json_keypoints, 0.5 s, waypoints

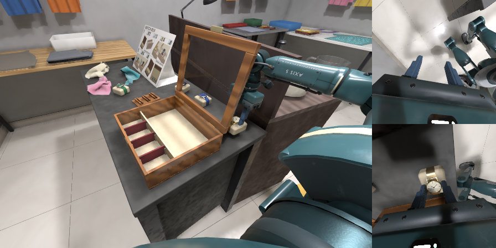R 377 -470 75, 0 12 -99, -100 6 1, 37. L 328 239 234, 0 0 -100, -76 -65 0, 56. Base. Head -34 40. Camera 99 -48 442, 63 -43 -64, -56 -83 0
{"right": {"points": [377.4, -483.8, 194.5, 405.9, -471.5, 75.1, 348.9, -468.1, 75.5]}, "left": {"points": [327.7, 238.5, 353.5, 298.9, 214.1, 233.4, 357.3, 263.4, 233.7]}, "base": [0.0, 0.0, 0.000], "head": [-0.600, 0.699]}

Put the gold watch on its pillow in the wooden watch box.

{"right": {"points": [239.9, -480.6, 227.4, 265.5, -468.1, 108.0, 214.4, -465.0, 108.4]}, "left": {"points": [327.6, 238.6, 353.5, 298.8, 214.1, 233.4, 357.2, 263.5, 233.7]}, "base": [0.0, 0.1, 0.000]}
